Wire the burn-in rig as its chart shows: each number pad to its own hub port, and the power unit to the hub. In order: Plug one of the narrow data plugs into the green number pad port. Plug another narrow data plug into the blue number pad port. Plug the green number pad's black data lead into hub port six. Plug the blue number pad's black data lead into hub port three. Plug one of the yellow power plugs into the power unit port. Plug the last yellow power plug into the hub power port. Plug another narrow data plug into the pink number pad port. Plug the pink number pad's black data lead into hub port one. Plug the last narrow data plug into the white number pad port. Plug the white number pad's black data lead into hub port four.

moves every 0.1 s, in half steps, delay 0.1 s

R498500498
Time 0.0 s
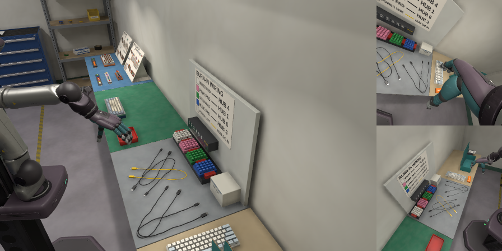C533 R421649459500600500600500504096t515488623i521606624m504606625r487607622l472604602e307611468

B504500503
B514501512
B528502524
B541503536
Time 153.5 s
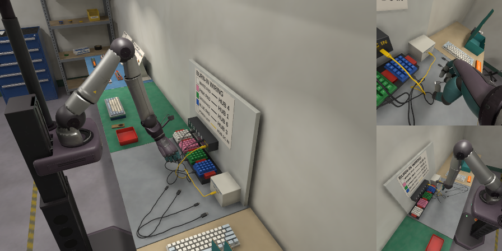C533 R473719509520596517560502420011t518528607i517565608m506543574r490540566l479539559e427583519

R447590447498446500500
R454602454500448500500
R461608463500452500500
R472604473500462498500
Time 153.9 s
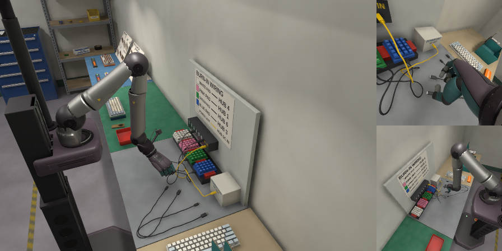C533 R464733500514597520580501441011t518528607i517565608m506543574r490540566l479539559e443596507

R482596482500474498500
R489578489500486498500
R493560493
R496536497
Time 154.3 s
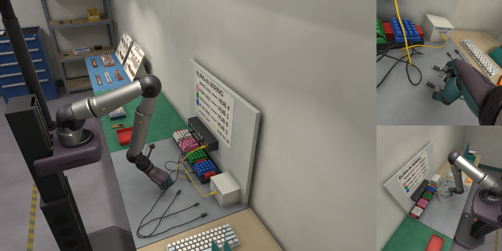C533 R461749497510597522590500456011t518528607i517565608m506543574r490540566l479539559e453616502

hold
R500504498
hold
hold
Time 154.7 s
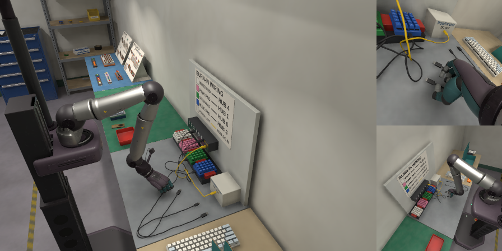C533 R460754496510597522590500456011t518528607i517565608m506543574r490540566l479539559e455622502

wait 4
R498510498t500501499i500498499
R498522498t500506498i501494498m500500498r500501498l500500499
R498532498t500503499i500497499m500501500r500500499l501500500
R498532500t500507497i501493497m500500498r500500498l500500498
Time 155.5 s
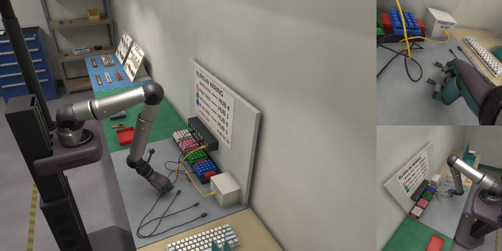C533 R460755496510597522590500456009t518530606i518564607m506543574r490540566l479539559e455623501

R498526500t500498501i500502501m500500501r500500501l500500501
R498518500m500500501
Ri499504502
hold
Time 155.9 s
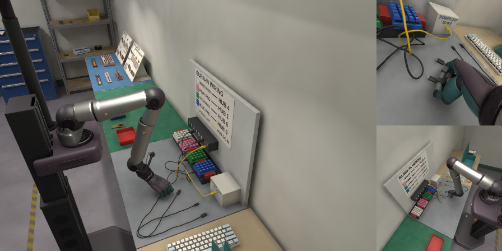C533 R460760496510597522590500456006t518532605i518562607m506543573r490540565l478539559e456628502

hold
Rt500504501i500495501
hold
hold
R498502498t500503500i501494500
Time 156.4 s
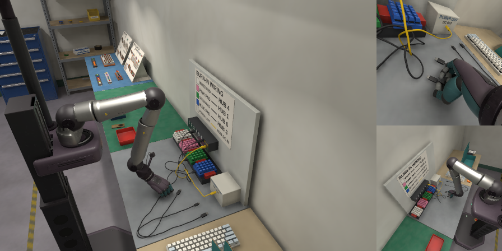C533 R460760496511597522590500456004t518533607i518561608m506544574r490540566l478539560e456628502

Ri501494500
Rt500498500
Ri501494499
Rt500505497i501493496m500500499r500500499l501500499
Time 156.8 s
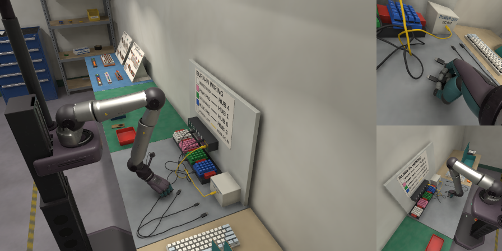C533 R460760496511597522590500456000t518534607i519555608m506544574r490540566l478539560e456628502

Rt501514493i502488492m500500497r500500497l501500497
Rt502520489i503485488
Rt502517491i503486491m500500497r500500497l501500497
Rt502519489i503484489m500500497r500500497l501500497
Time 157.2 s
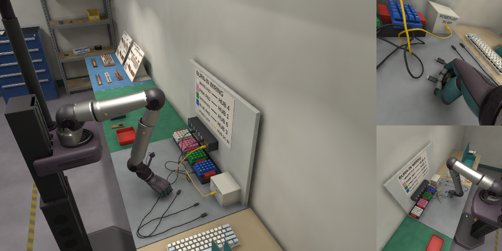C533 R460760496510597522590500456000t518536606i520552607m506544571r490540563l479539557e456629502

Rm500500497
Rt503520488i504483488m500500497r500500497l500500498
Rm500500497r500500497l500500498
hold
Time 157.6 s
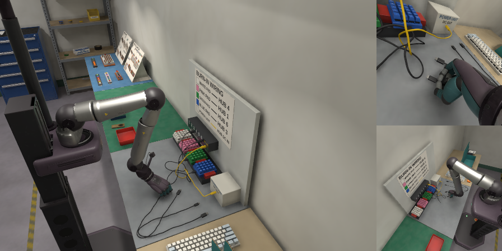C533 R460760496511597522590500456000t518537606i519551608m506544568r490540560l479539554e456629502

Ri504483486m500500497r500501498l500501498
hold
hold
R500492498m500501498r499501499l500501499
R500480498
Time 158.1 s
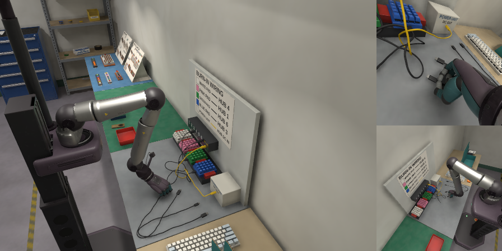C533 R460760496510597522590500456000t518537606i519551608m506544564r491541558l479540552e456629502

R500464498t502518489i504484488r499501499l500501499
R500454500t502514492i503487491m500501499r500501498l500501499
R498454500t501510495i502491494
R498460500r500501499
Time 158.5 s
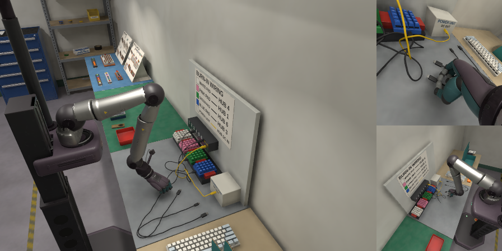C533 R460755496511597522590500456000t518537607i519551608m506545562r490542556l478542551e455624501

R498474498
R498486498
hold
hold
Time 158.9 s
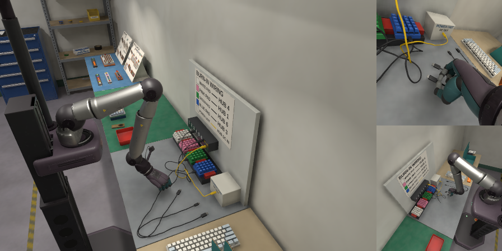C533 R460751496511597522590500456000t518537607i519551608m506546562r490543556l478542551e454618501

hold
R498484500
R496468501
R492446501500506500500
R486430502500512500500
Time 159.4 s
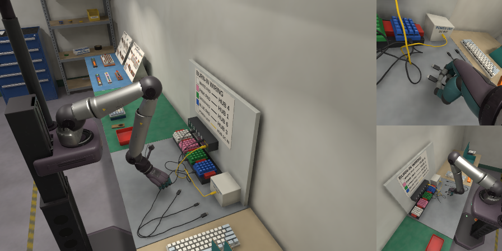C533 R460748496511597522590500456000t518537607i519551608m506546562r490543556l478542551e453616501

R475414507498518500500
R460404515498524500500
R441400530498530500500t501511494i502490493
R427404542498536500500t502513493i503488492
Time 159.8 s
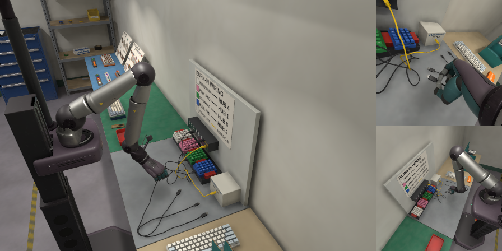C533 R456734498513597520585500447000t518537607i519551608m506546562r490543556l478542551e447602504

R419416559496540501500t502515491i503487490
R417430573496544503500t502517490i503485489
R423450593496546503500t502518488i504483487
R432468610496546503500t503520487i505482486
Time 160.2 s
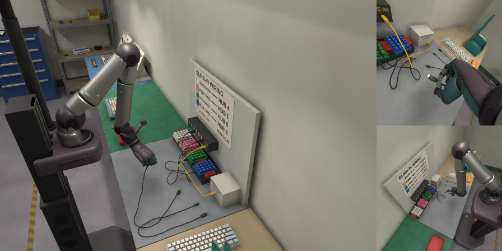C533 R445721506516597515573499431000t518537607i519551608m506546562r490543556l478542551e432586516

R449490622496548503500
R465508630497548504500e485522554
R485526631497548506500
R503540629497548506500
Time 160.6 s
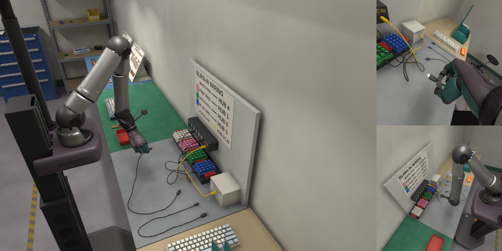C533 R436718527519598508548497413000t518538607i519552609m506546562r490543556l478542551e421583528

R520554620497546504500
R531564613499544504500
R541576599499540504500
R546582589501538504500
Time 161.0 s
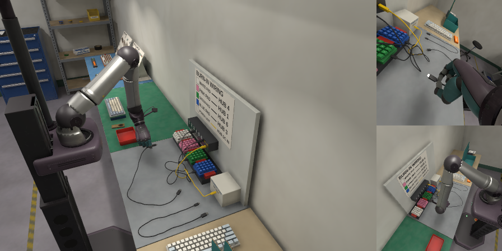C533 R439725545518598501527496404000t518538607i519552609m506546562r490543556l478542551e427596537

R548586570500532502500
R544582557500528502500
R539574539500518500500
R532564528500512500500
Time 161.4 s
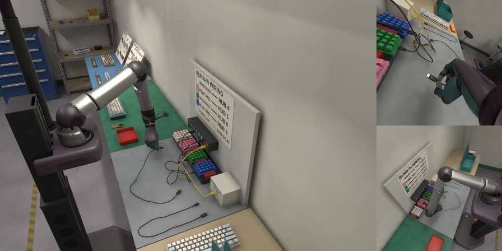C533 R447741560515599497505496400000t518538607i519552609m506546562r490543556l478542551e433614543

R526548517
R520534512t502518489i504483487
Rt502514492i503487490
Rt501510495i502490494r500501499
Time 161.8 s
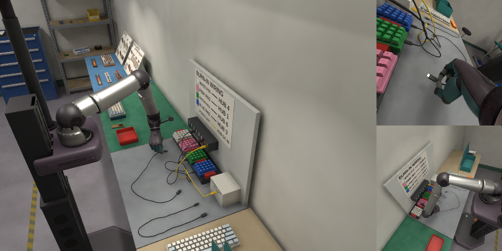C533 R452749563515599496501495400000t517538607i519552609m506546562r490543556l478542551e434626545

R502500500i502490493r500501500
hold
hold
hold
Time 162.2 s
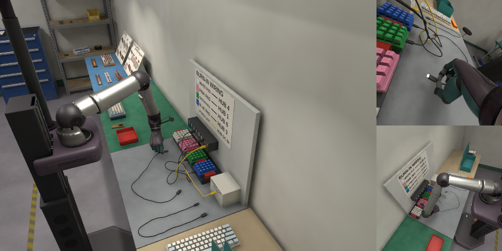C533 R452750563515599496502496400000t518538607i520552609m506546562r490543556l478542551e435627546

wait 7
R512498500503496504500
R525498503503490506500
R541498507503484510500
R550498510502480512500
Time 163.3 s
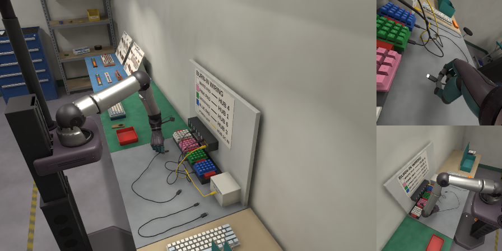C533 R453750564515599497503496400000t518538607i520552609m506546562r490543556l478542551e435627545

R556498511504480512500
R556496513504478512500
R552496511503482510500
R544498510503486508500
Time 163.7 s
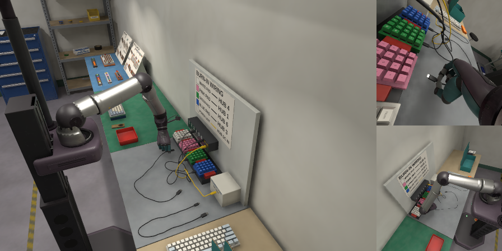C533 R462750566507600500515499401000t518538607i520552609m506546562r490543556l478542551e438628542

R531498508
R521498505
R512498502
hold
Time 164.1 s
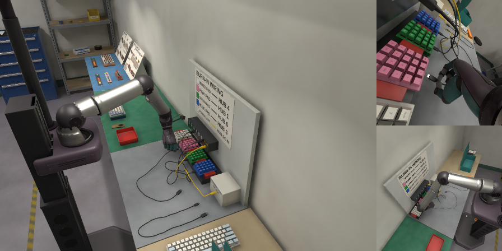C533 R468749568504600501521500402000t518538607i520552609m506546562r490543556l478542551e440630540

hold
R499498496500500500500
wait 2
R498498498
R498498498500498500500
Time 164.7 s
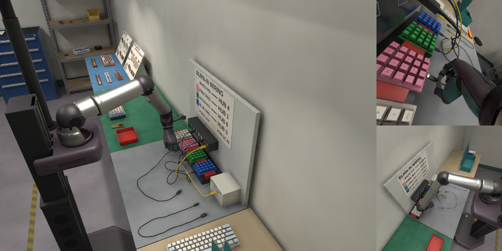C533 R469749568504600501521500402000t518538607i520552609m506546562r490543556l478542551e440630540

R499498496498492502500
R501498494498484502500
R503498492498478502500
R503498492500478502500e494484503
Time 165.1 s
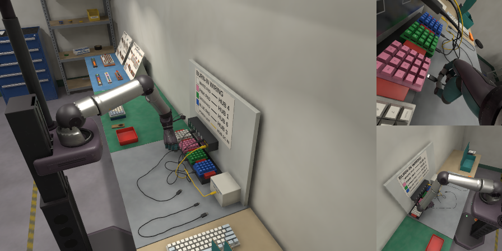C533 R469749568503600501527500404000t518538607i520552609m506546562r490543556l478542551e440630540

R505498493500484500500e497494504
R506500497
R506498501
R508498501
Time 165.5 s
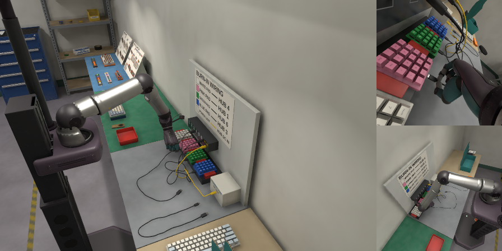C533 R470750567502600501535500406000t518538607i520552609m506546562r490543556l478542551e439628541

R510498503
R510498503t502512493i502488492
Rt502514491i502486490
Rt503516490i503485488
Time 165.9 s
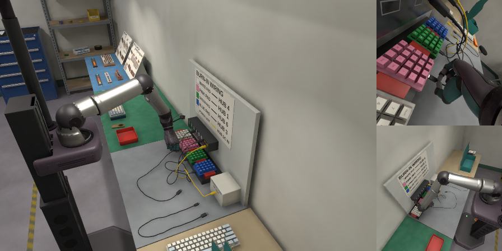C533 R471750568502600500535500406000t517538607i519552609m506546562r490543556l478542551e439629541

Rt504518489i504483487
Rt504519487i504482485
Rt504520486i505481484
hold
R506498499
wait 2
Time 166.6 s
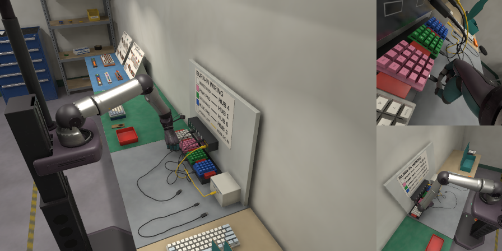C533 R471750568502600500535500406000t516538607i519552609m506546562r490543556l478542551e439629541

R510498501
R514498502
R519496504
R519496506
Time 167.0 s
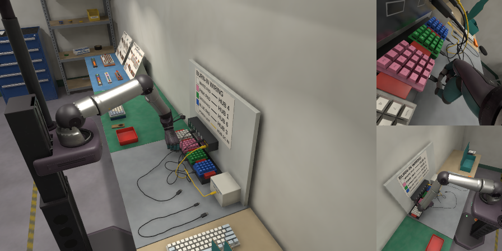C533 R472750568502600500535500406000t516538607i519552609m506546562r490543556l478542551e439630541

R517496504
hold
R508496501
R504496499
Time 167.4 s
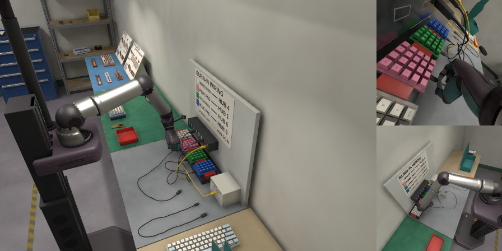C533 R472750568502600500535499406000t516538607i519552609m506546562r490543556l478542551e439631541

R500496498
R496496497
hold
hold
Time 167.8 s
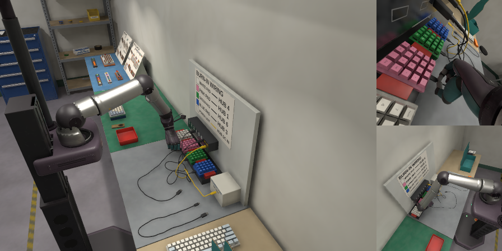C533 R472750568502600501535500406000t516538607i519552609m506546562r490543556l478542551e439630540

Rt504516490i504484488
Rt503511493i503488491r500500499
R497498496t502510495i502490493
hold
R497498496
hold
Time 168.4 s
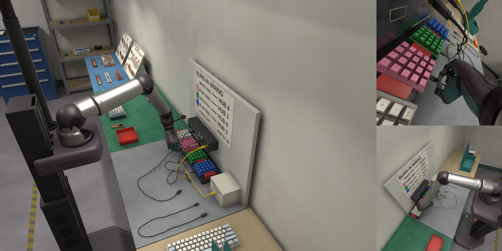C533 R472750568502600501535500406000t517538607i520552609m506546562r490543555l478542550e439629540

hold
Rr500500501
Rt501505496i500495495m500499503r500499502l500499501
Rt501498499i499505498m500499506r500498506l501499503
Rt501492501i499512499m500498510r500498509l501498507
Rt500490502i498513500m500499506l500498505
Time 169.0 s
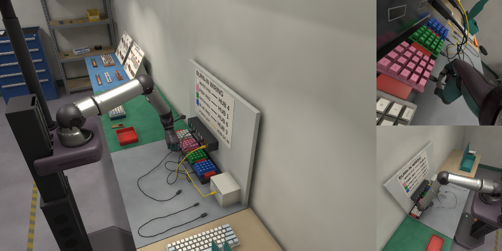C533 R472750568502600500535500406000t518538606i519554607m507544566r490542559l478541552e439629540

Rl500499503
Rt500497499m500500503r500500502l500500502
hold
R498496498r500499501
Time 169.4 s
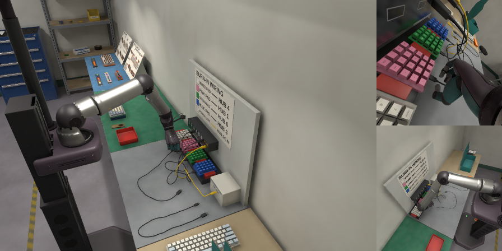C533 R472749568502600501535500406011t518529607i517566608m506543572r490541565l478539557e439629540

R497482496i500499500l500500502
R493462493
R487440481
R479422466
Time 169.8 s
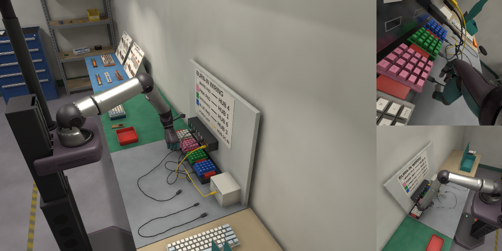C533 R472747568502600501535500406010t518529606i517565608m507543574r490540566l478539559e439627540

R478414438500496500500
R482414412502490498500e491386447
R489426386503484496500
R495438374503480494500
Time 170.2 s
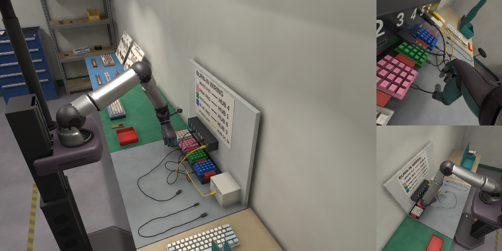C533 R468733557503600502538500408010t518529606i517565608m507543574r490540566l478539560e439612533

R500454365505476491500
R506468360505472489500
R509482358507470489500
R511494357507468489500
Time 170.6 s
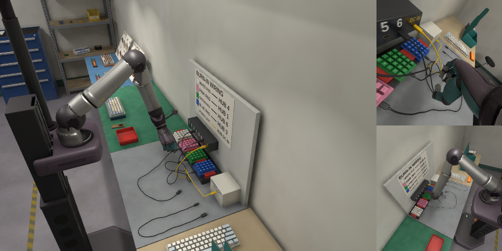C533 R469725535508600505551500414010t518529606i517565608m507543574r490540566l478539560e436595522

R513508357507468491500
R514522359507468491500
R516538363507470491500e545524426
R515554369509470493500e564548401
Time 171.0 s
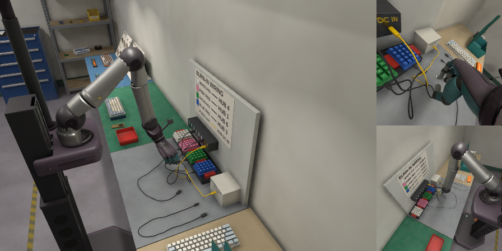C533 R472727512513599511566500425010t518529606i517565608m507543574r490540566l478539560e436590514

R515574383509472493500e576574385
R515588399509474493500e573594383
R512596426507480493500e564606403
R509594448505486495500
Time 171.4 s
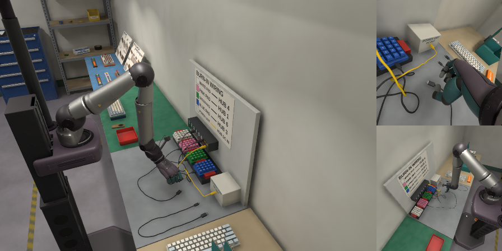C533 R474737495514598516576501435010t518529606i517565608m507543574r490540566l478539560e447600497

R504580471
R502564486
R499538494
hold
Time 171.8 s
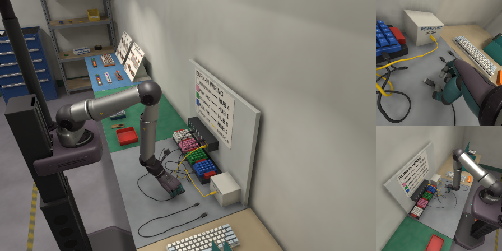C533 R475752488514597520580501439010t518529606i517565608m507543574r490540566l478539560e454615488

R500504498
hold
hold
R498500500
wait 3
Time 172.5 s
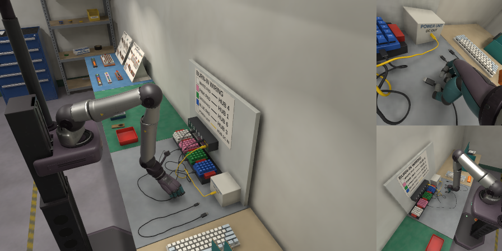C533 R475754488514597520580500439010t518529606i517565608m507543574r490540566l478539560e455618487

hold
R498510498
R498522498
R498530498
R500532500
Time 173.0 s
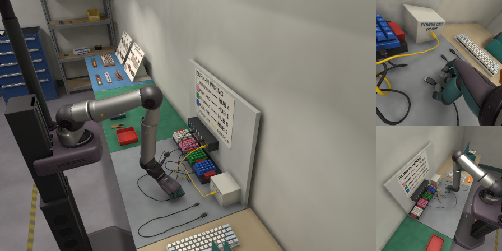C533 R475756488514597520580501439010t518529606i517565608m507543574r490540566l478539560e455619487

R500524500
R498518500
hold
hold
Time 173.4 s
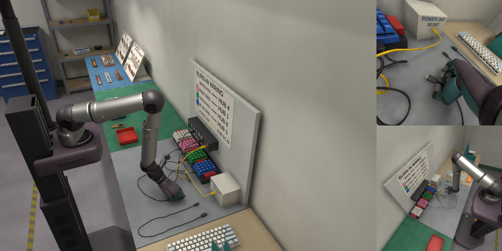C533 R476760488514597520580500439010t518529606i517565608m507543574r490540566l478539560e456624487

R498502500
hold
hold
Rt500505500i501495500
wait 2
Ri500495500
